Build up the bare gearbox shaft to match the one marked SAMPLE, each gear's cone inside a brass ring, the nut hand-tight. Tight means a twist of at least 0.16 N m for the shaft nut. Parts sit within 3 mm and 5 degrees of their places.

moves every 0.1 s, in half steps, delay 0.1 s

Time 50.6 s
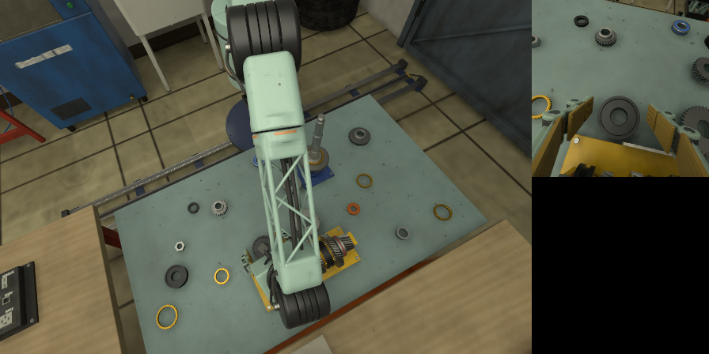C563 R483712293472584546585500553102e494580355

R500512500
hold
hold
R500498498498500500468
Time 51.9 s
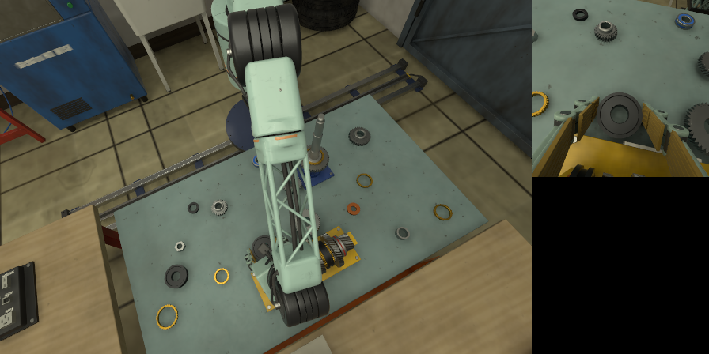C563 R483713294472585545585500553081e494578355

R490428523500498498500
R483414537
R478418558500498500500
R477428570502498500500
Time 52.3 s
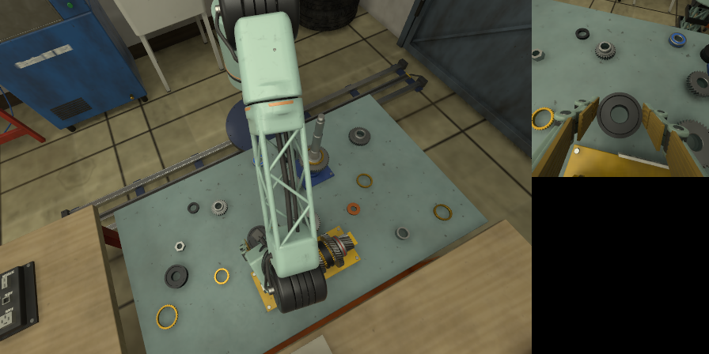C563 R479695304471586543584501555081e492556361

R482434580504496500500
R492434583
R512430575504496502500
R529424564
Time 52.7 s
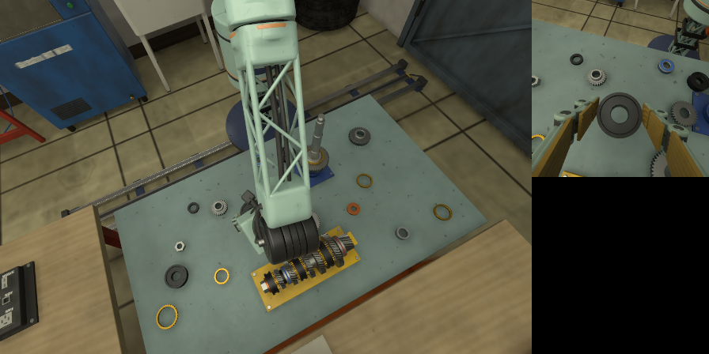C563 R478681321470586541582501558081e492532372

R544416551506498502500
R551416540506498500500
R557416534504498500500
R557416532504498500500
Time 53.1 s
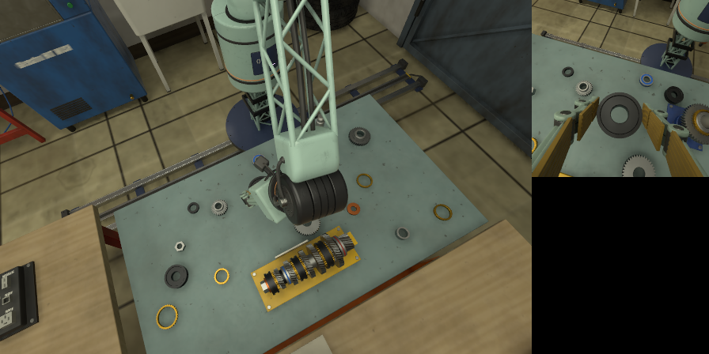C563 R488666329468585541580501560081e498517383

R557414532504498500500
R551412532504498500500
R547410539502496500500
R543412543
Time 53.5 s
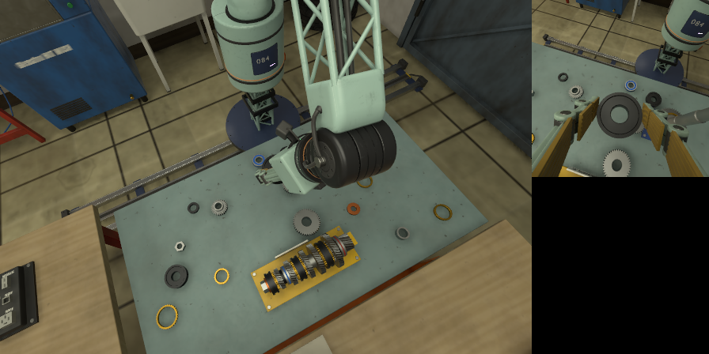C563 R499648337467585540578501562081e503504395

R546416549504498500500
R548424554504498500500
R557438560504496500500
R563450565504496502500
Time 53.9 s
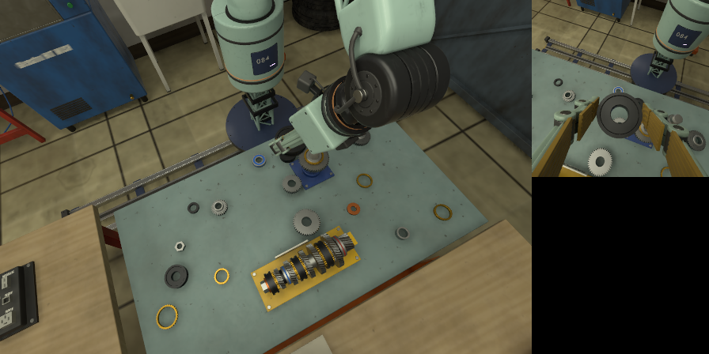C563 R509632349466586539576501564081e508492408

R571470565504496502500
R571488563
R560502550504498498500
R545512535
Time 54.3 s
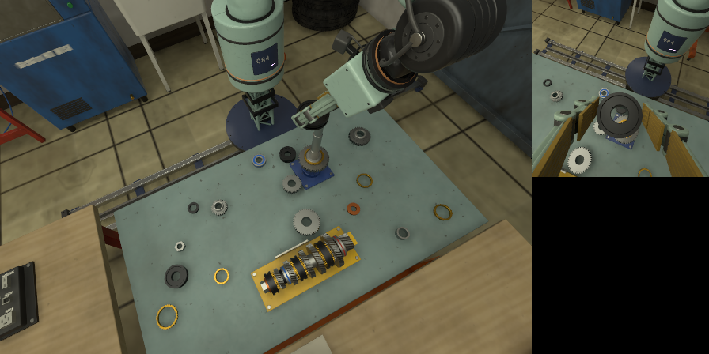C563 R523629363464585538574501567081e516487417

R528516520
R515516509
R508510501
R504502500
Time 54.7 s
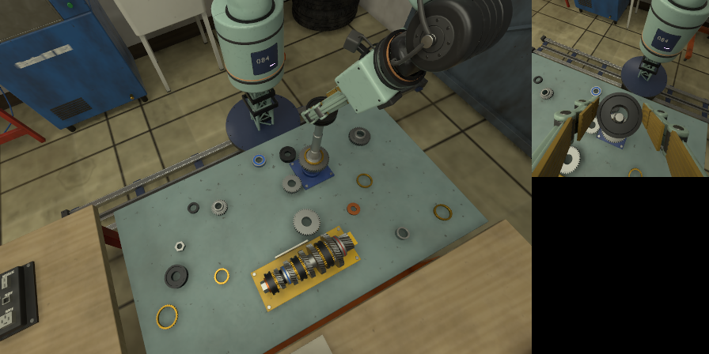C563 R527632366465585540574500567081e518488417

hold
hold
R500514500
R500534500
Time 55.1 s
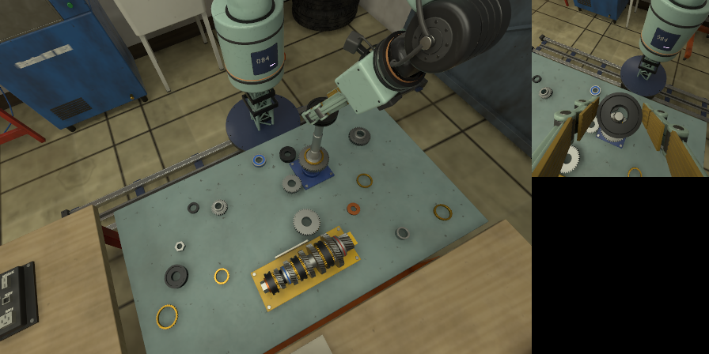C563 R527635366465585540575500567081e518488416

R500552500
R502560500
R502566500
R500568498
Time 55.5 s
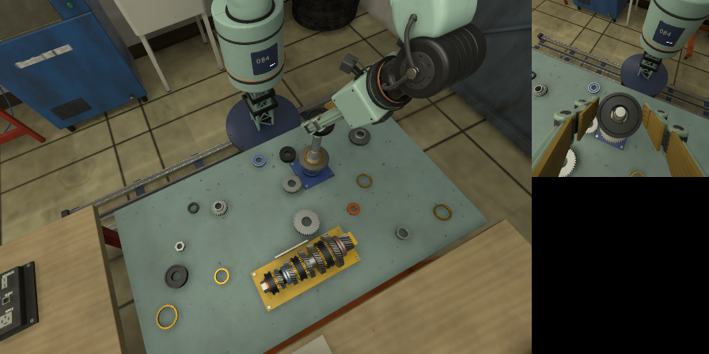C563 R527647366465584540575499567081e521495410

R500568498
R500566500
R500566500
R500564500
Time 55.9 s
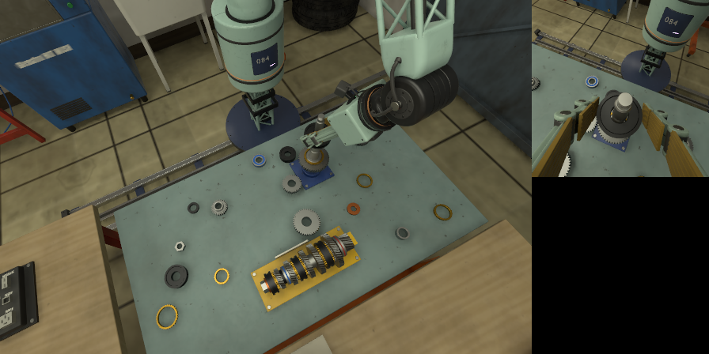C563 R527663366465584540575499567081e524503403

R500556500
R502546500
R502536500
R500528500
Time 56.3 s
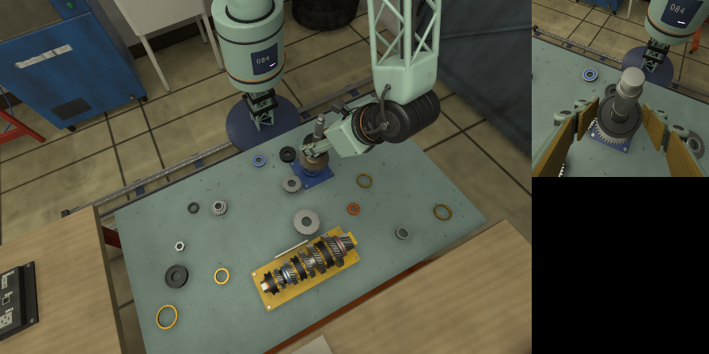C563 R527675366465584540575500567081e527510398

R500528500
R500532498
R500534498
R500532500
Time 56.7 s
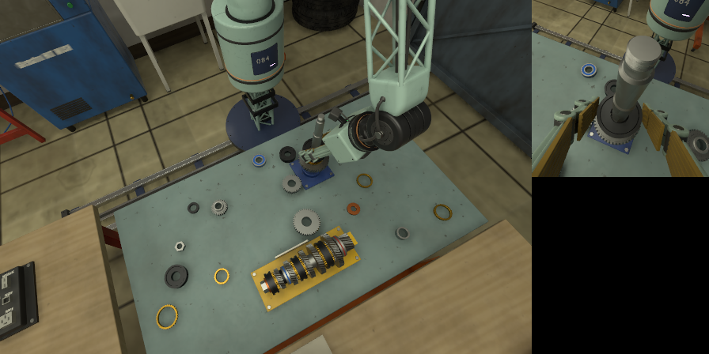C563 R527683366465585540575499567081e528514394

R500528500
R500518500
R500506500
hold
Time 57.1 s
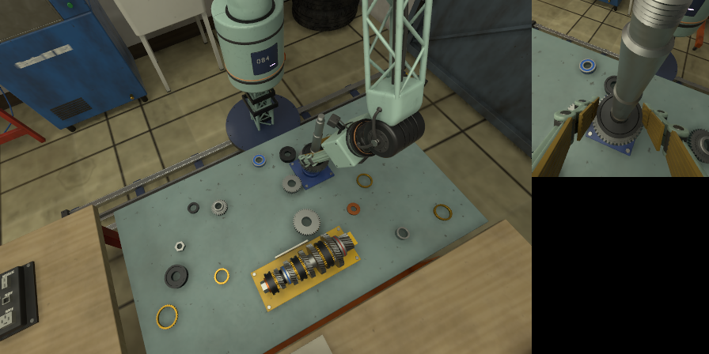C563 R527686366465585540574500567081e529517393

hold
R500502500500500500523
hold
hold
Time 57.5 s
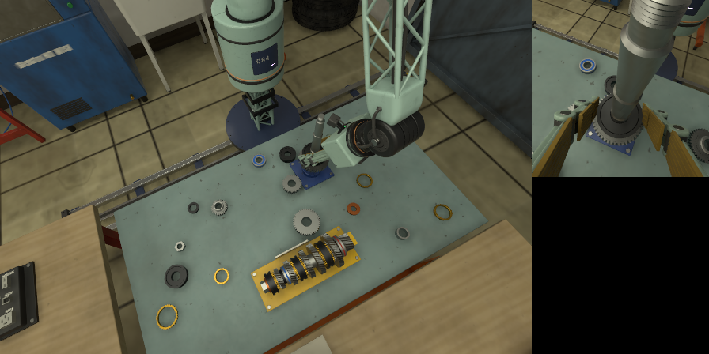C563 R527686366464585539574500567082e529517393

hold
hold
hold
R503496490
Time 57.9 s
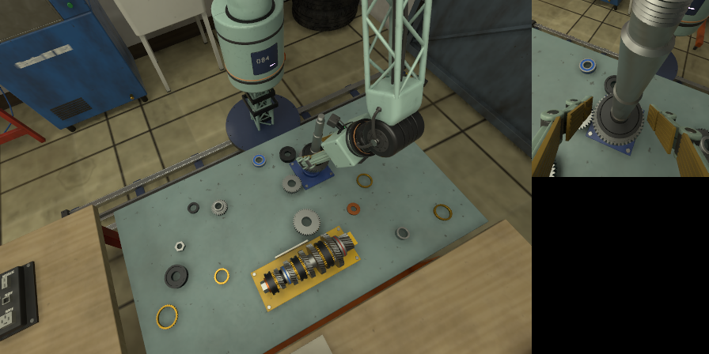C563 R527687366465585540574500567104e529517393

R510486473
R508478449500498500500
R500474426500494500500
R483480411500492500483
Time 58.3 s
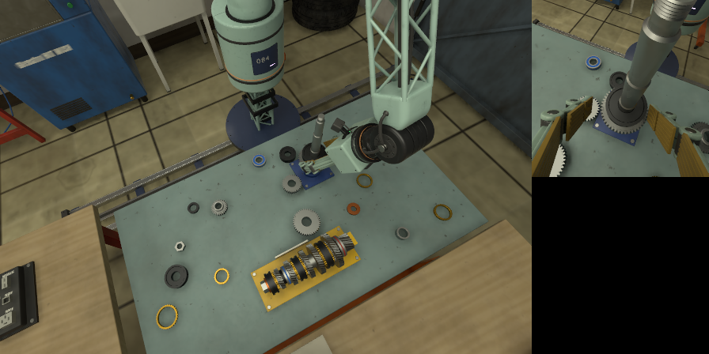C563 R529682355464585539573500568104e528519391

R461488409500490502500
R443496412500488502500
R434504419498486500500
R428508423496484502500
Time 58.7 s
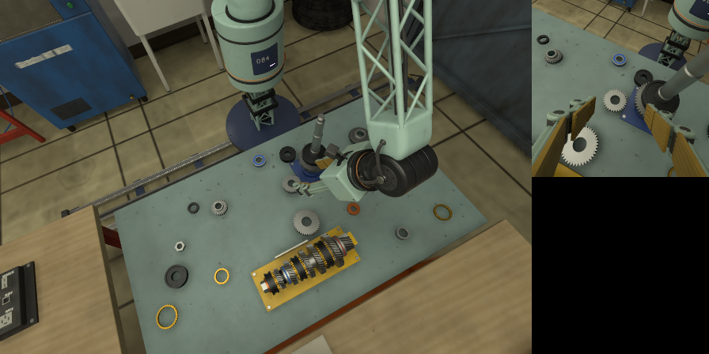C563 R516681334461585536567498575087e521526383

R424508428496482502500
R422510430496482502500
R417510432496482502500
R419512432496482502500
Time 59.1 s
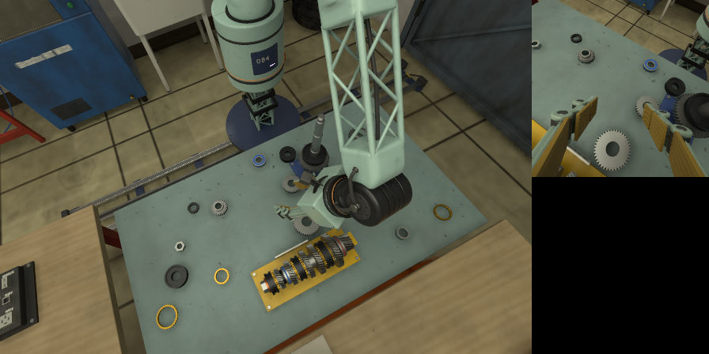C563 R501682320458585532559498581087e513531377

R417514434496482502500
R417512434496480502500
R417510436496480502500
R417514436496482502500
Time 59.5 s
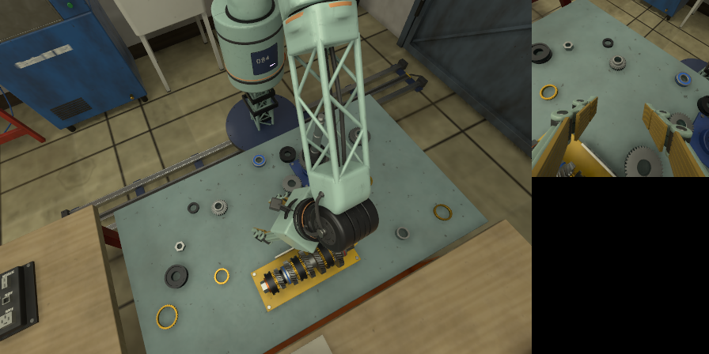C563 R484685306455585527548498588087e503537372

R417516434496482502500
R417514434496480502500
R417514436496480504500
R417514434496482504500
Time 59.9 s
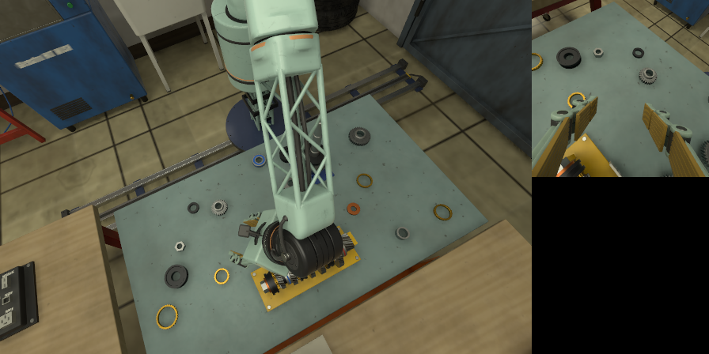C563 R464688289451585520535498594087e494544366

R419514432496482502500
R417514432496480502500
R417512434494482502500
R419514434494482502500
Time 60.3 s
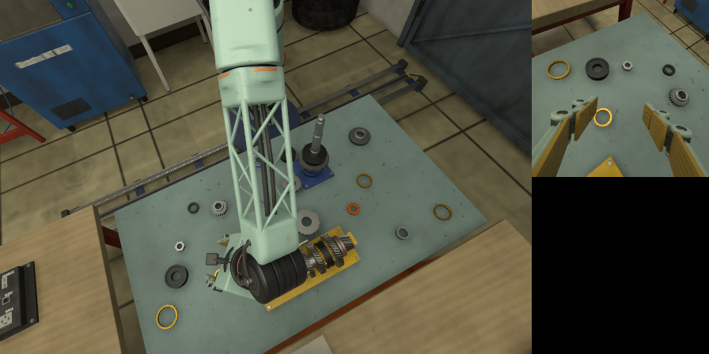C563 R446691275449585514524498597087e484553362

R419514432496480502500
R419514432496480502500
R417512432494482502500
R417512434494482502500
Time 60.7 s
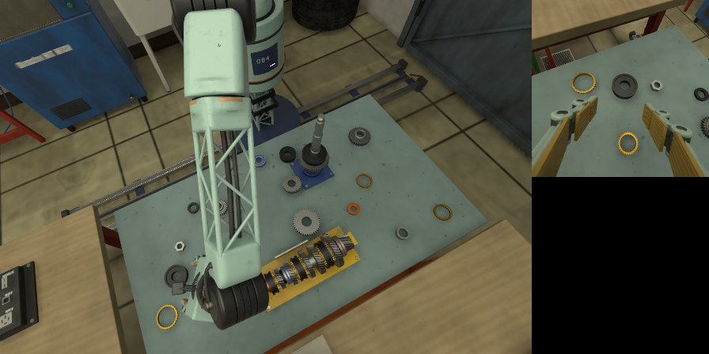C563 R431693262448585509513498599087e474564358

R417516432496480502500
R421520434496480502500
R425522440494484502500
R438524453494486502500
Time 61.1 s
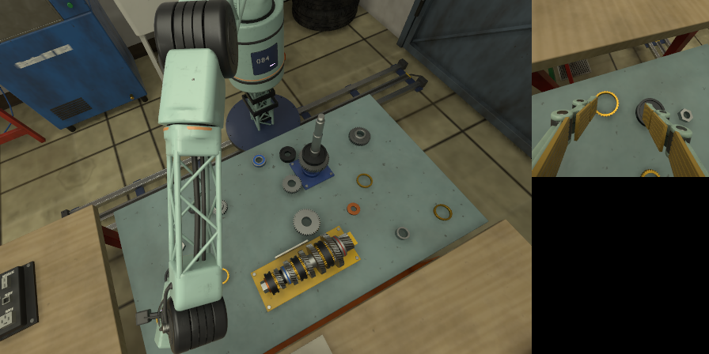C563 R415697248448586503502498600087e464579354

R459528467494490504500
R479522482494494504500
hold
hold
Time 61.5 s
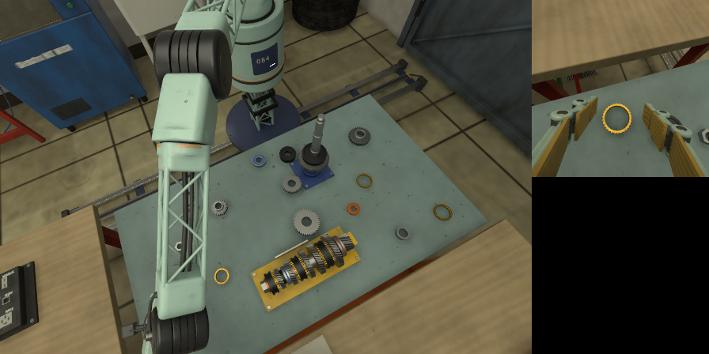C563 R409701243447585499497499600087e461585353

hold
hold
R500522500
R500542498
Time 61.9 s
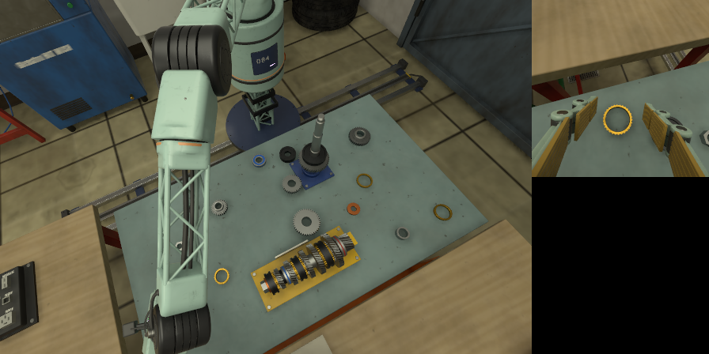C563 R409704243447585499497500600087e461585353

R500552498
R500542500
R500532500
R500522500
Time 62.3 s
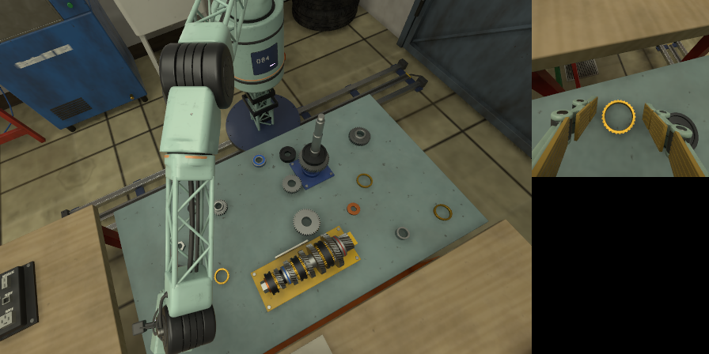C563 R409713243447585499497500600087e461593352

R500510500
hold
hold
R500500500500498500468
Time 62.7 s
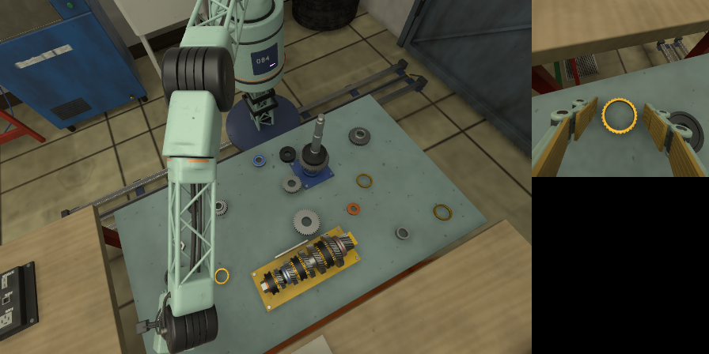C563 R409713243447585498497500600087e461594352

R500500500
hold
hold
hold
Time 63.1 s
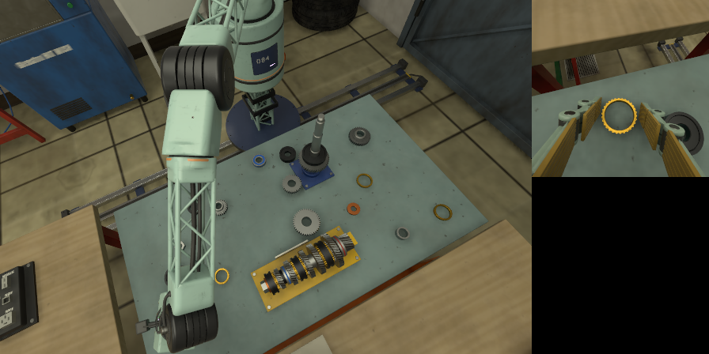C563 R409713243447585498496500600066e461593352

hold
hold
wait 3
R502478502
R504454506500502500500
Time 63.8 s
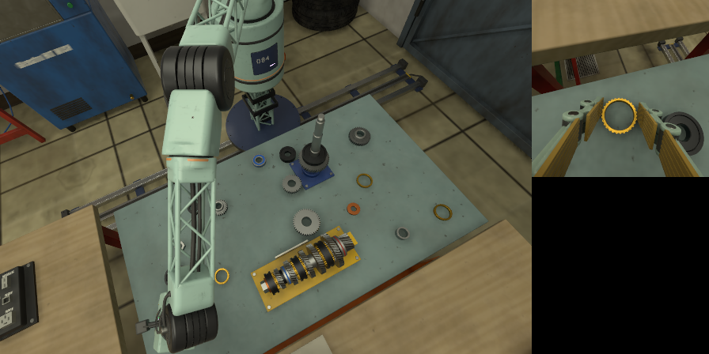C563 R409713243447585498496500600065e462591352

R515424515
R528416528502504498500
R541414543502508498500
R550422552504510498500
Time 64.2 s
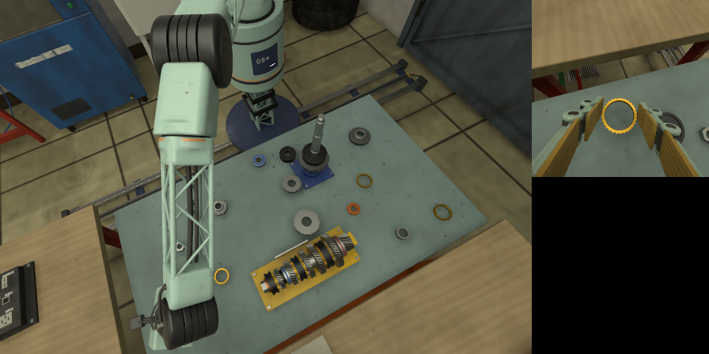C563 R413697248447584497497502600065e465570356

R557434558506510500500
R563440563506510500500
R565448565506512498500
R565450569506512498500
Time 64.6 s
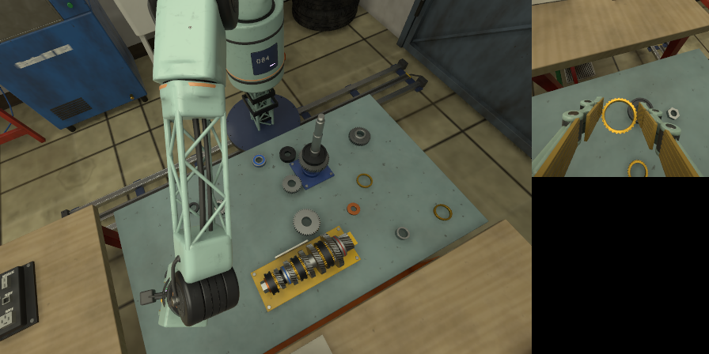C563 R426683261446584499503502600065e473548363

R567456569506512498500
R567456569506512500500
R567456569506512500500
R567458569506512498500
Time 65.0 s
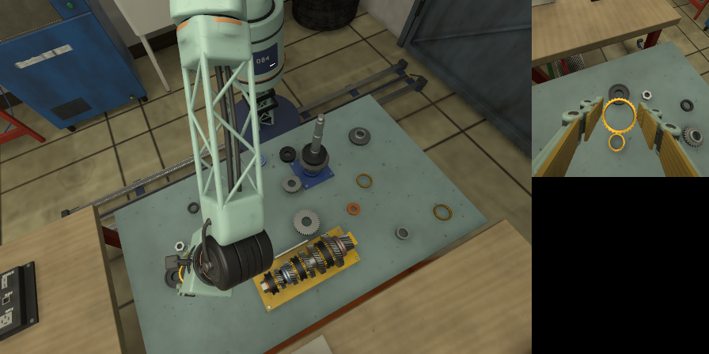C563 R440673276446584503509502600065e482532371

R569458569506512498500
R569456569504512498500
R567456569504512500500
R567456569506512500500
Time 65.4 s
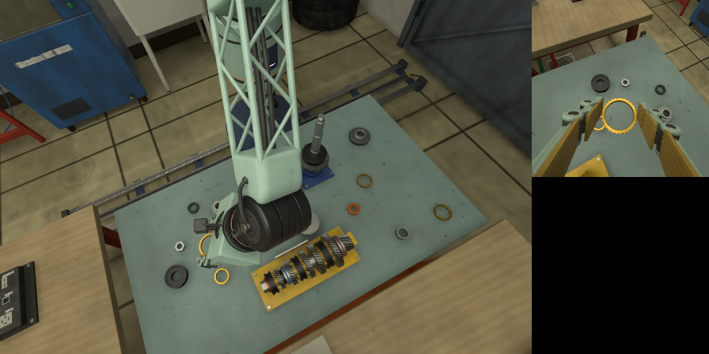C563 R455664291447585506516503599065e490519380

R569456569506512498500
R567454569506512498500
R565452567506512498500
R567452565506512500500
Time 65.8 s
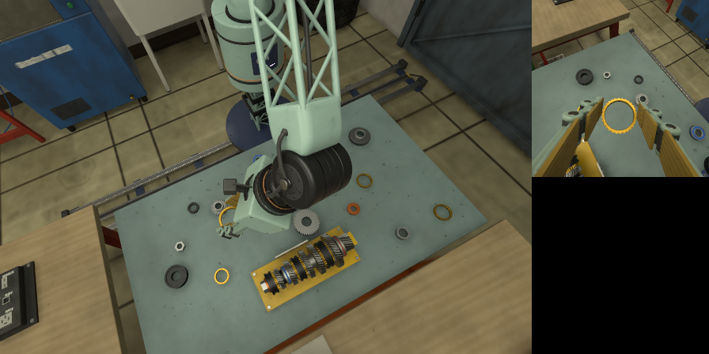C563 R471653308448585510523502597065e497507390

R567452565504512500500
R567452567504512500500
R567452567504512498500
R569456569506512498500
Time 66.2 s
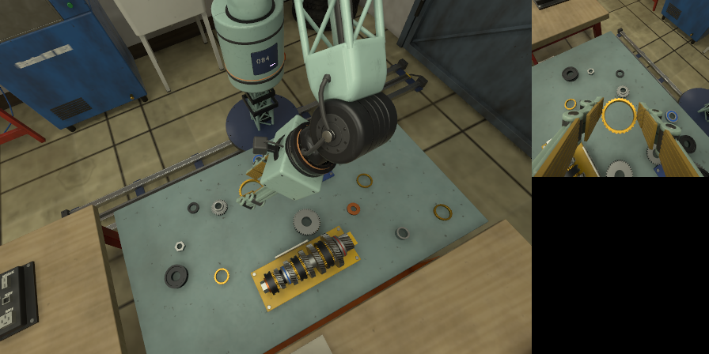C563 R484643321449585513529502596065e504497401

R569458569506512500500
R572462571506512500500
R572466571504510500500
R572472573504510498500
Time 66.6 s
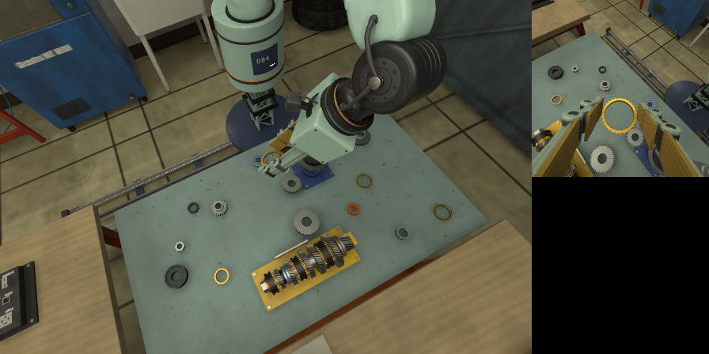C563 R499634337450585517535502594065e511490412

R574476573504512498500
R574482573506512498500
R574488573506512498500
R569494569504512500500
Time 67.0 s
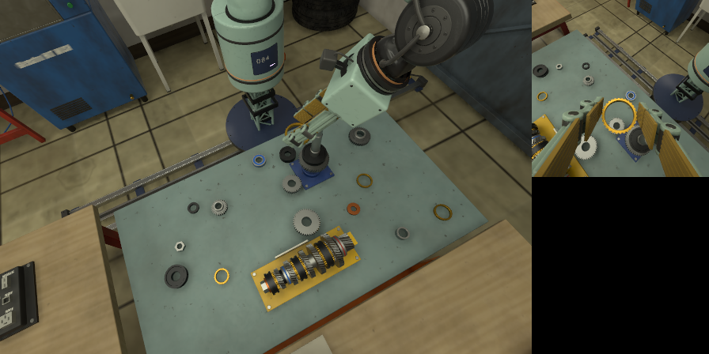C563 R516629355451585521542502591065e517484421

R559502558504510498500
R545510543504508498500
R528514526
R517516513
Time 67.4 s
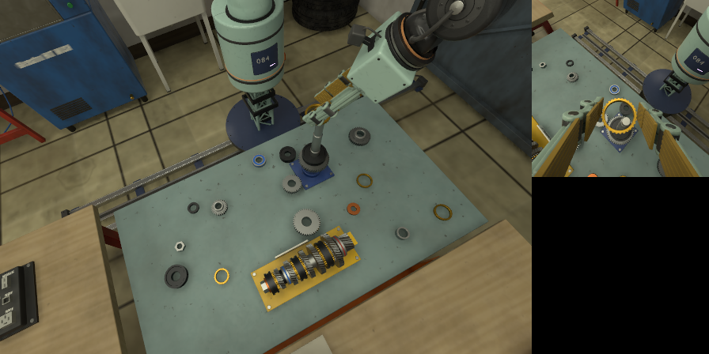C563 R526630365452585523546502589065e522484425

R506512506
hold
hold
hold
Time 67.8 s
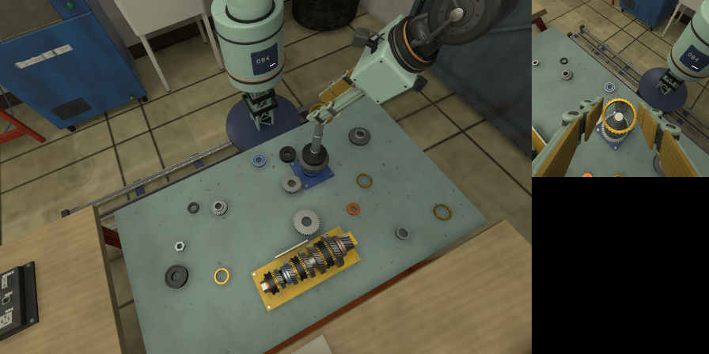C563 R527632366453585525547500588065e523484424

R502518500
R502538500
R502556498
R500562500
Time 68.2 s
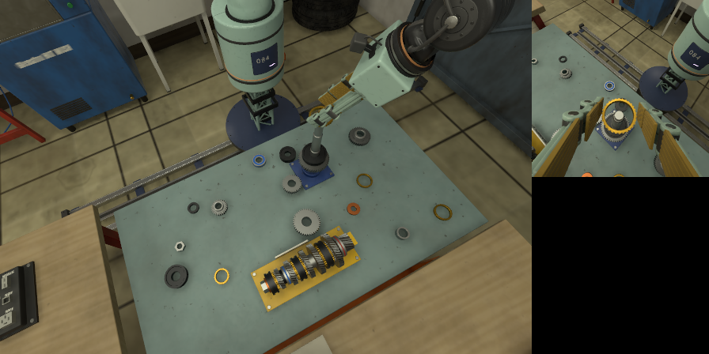C563 R527640366453584525547500588065e525488420

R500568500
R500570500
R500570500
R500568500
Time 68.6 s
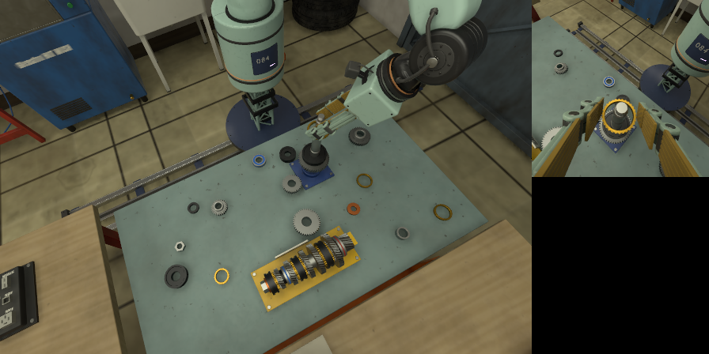C563 R527655366452584525547500588055e529496413

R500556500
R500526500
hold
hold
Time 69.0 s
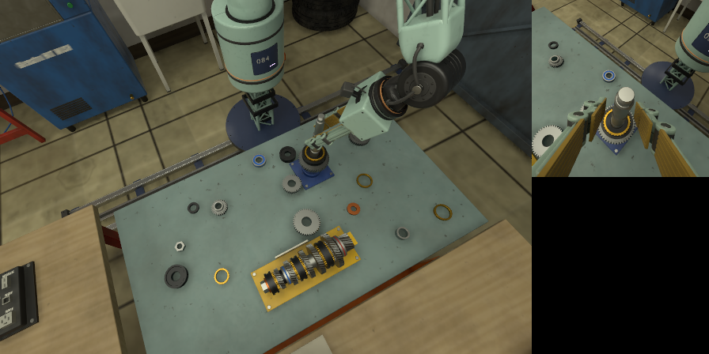C563 R527663366452584525547500588055e531500410

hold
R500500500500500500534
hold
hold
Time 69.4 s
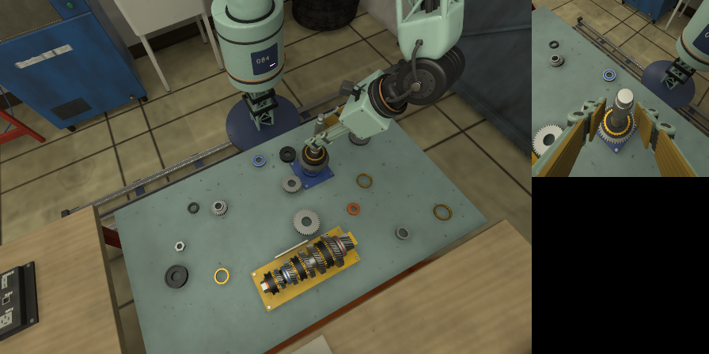C563 R527662366453585525547500588065e531499410

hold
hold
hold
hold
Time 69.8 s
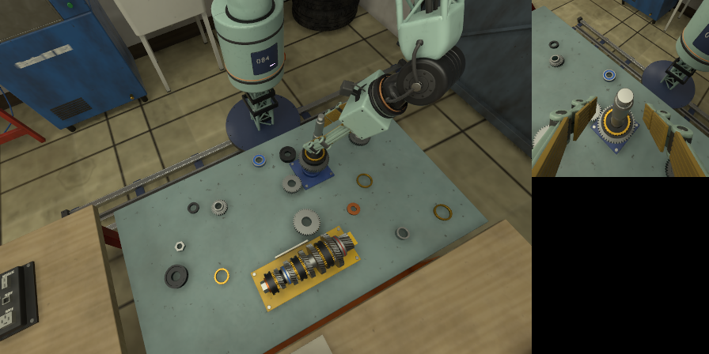C563 R527662366453585525547500588089e531499410

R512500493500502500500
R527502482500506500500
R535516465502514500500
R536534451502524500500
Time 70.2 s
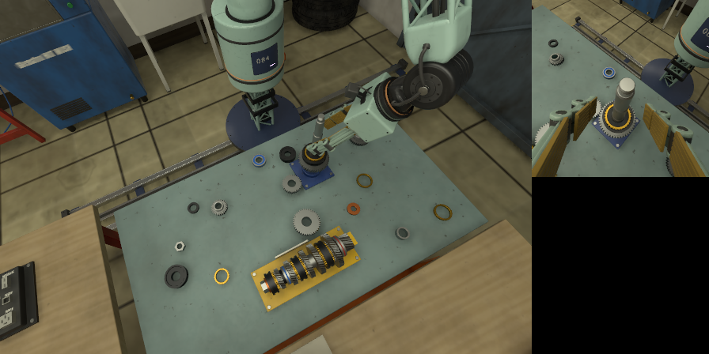C563 R532663362454585527551500586089e533503407

R521550436500528500500
R500556428500526500523
R480556421498524498500
R468556420498520498500
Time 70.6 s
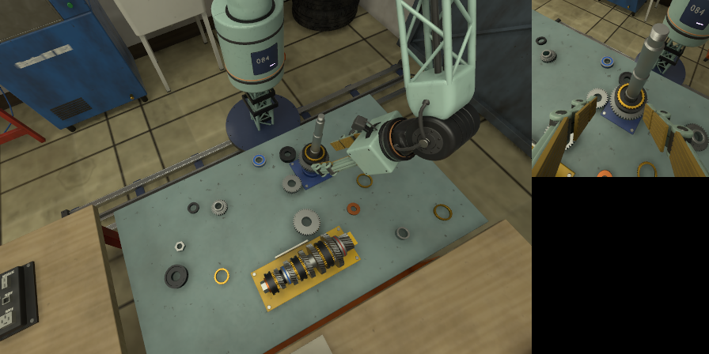C563 R534674347460584537567500574099e531520392

R464552423498518498500
R462554421496518498500
R460554423496518498500
R462554423496518498500
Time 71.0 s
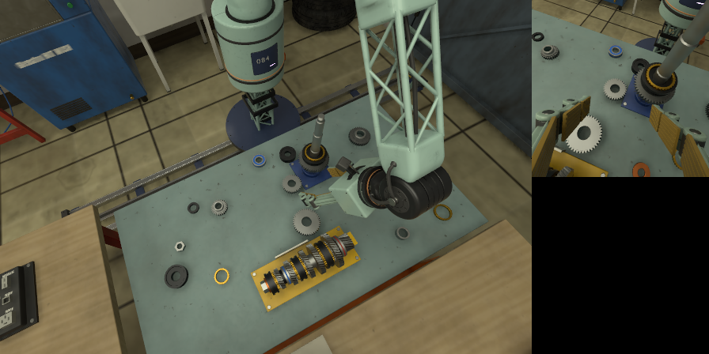C563 R525687327467584543579499562112e523537377

R464554427496518500500
R467552434496516500500
R476546454496510500500
R486540475496504500500
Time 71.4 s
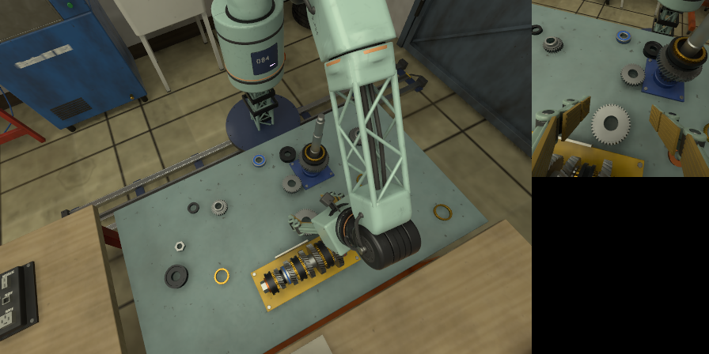C563 R519697315472584547585499553112e517554367

R493524490
hold
R500500498
hold
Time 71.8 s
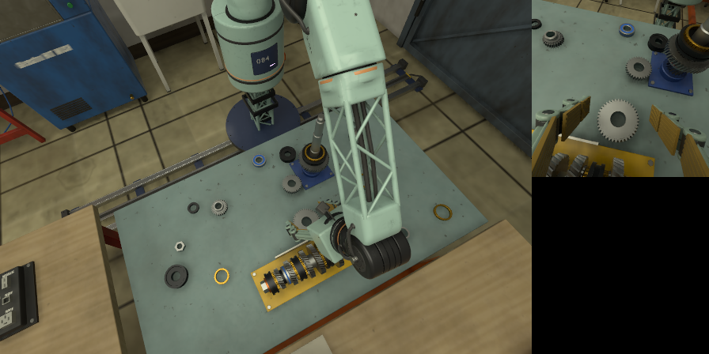C563 R519699314472585545585500553112e516557366

R500502500
R500514502
R500536500
R500548500
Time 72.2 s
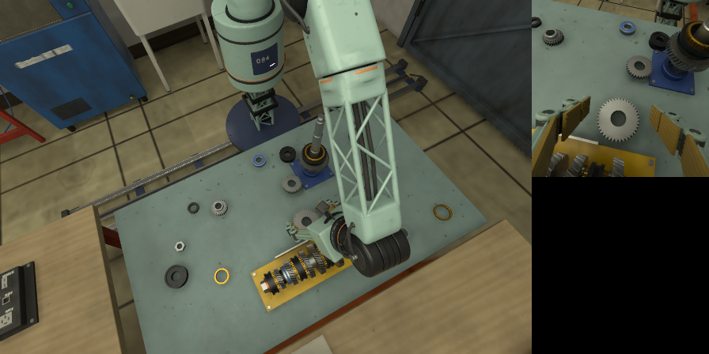C563 R519704314471585545585500553112e517559366

R500546500
R502536500
R502526500
R500516500
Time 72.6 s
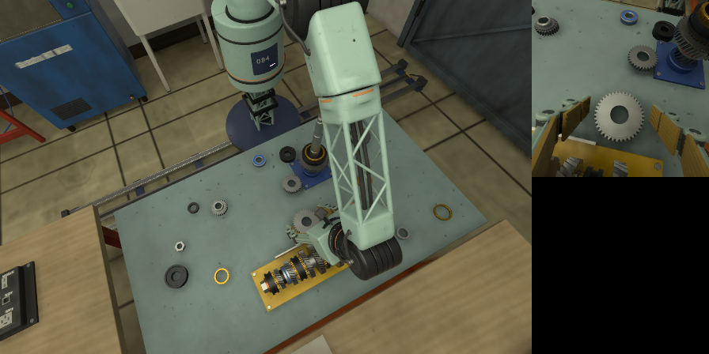C563 R519712314471584545585500553112e517565364

hold
hold
R500498500500500498468
hold
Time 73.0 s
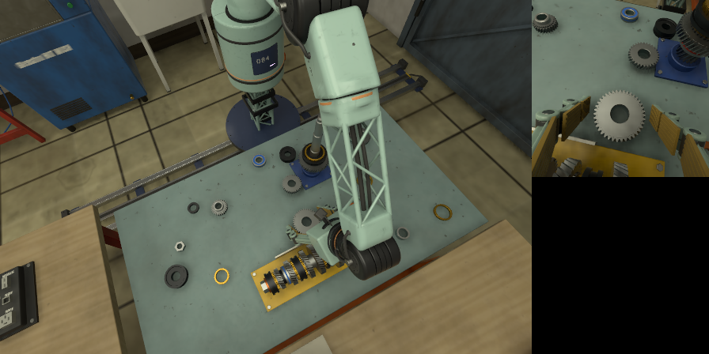C563 R519712314472585545585500553106e517565364

hold
hold
hold
hold
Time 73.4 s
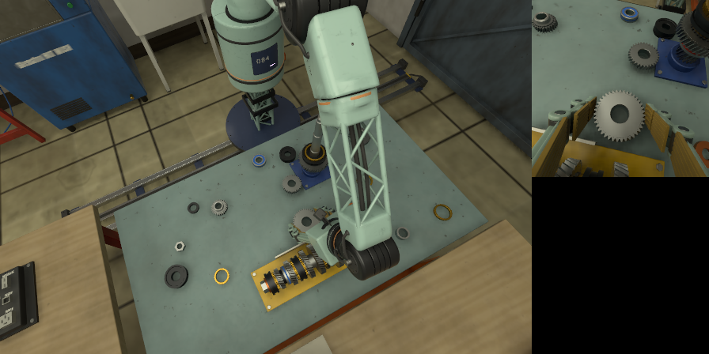C563 R519712314472585545585500553091e517565364

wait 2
R500478504
R499454508
R494424525
R491408541
